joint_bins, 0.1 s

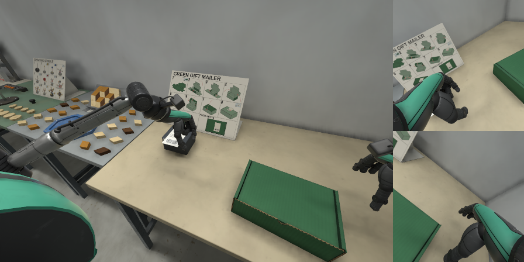R joints 51 61 -43 118 49 -79 46, 503 -239 153, 0 0 -100, 100 0 0, 96, tips 15 -12 123, 21 106 124, 4 106 125, -13 107 121, -28 104 102. L joints 25 70 -15 123 71 -69 37, 454 246 168, -8 -27 -96, -99 10 5, 26, tips 15 -19 124, 15 -75 125, 6 -44 74, -10 -40 66, -21 -39 60. Torso joints 294. Base. Head 26 33. Camera 113 39 513, 71 37 -60, 44 -90 -3

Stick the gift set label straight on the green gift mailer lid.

128 128 128 128 128 128 128 255 128 128 128 128 128 128 128 128 128 128 128 128 128 128 128 125 130 130 129 127 131 128 68 128 128 128 128 128 128 128 128 128 128 128 128 128 128 128 128 128 128 128 128 128
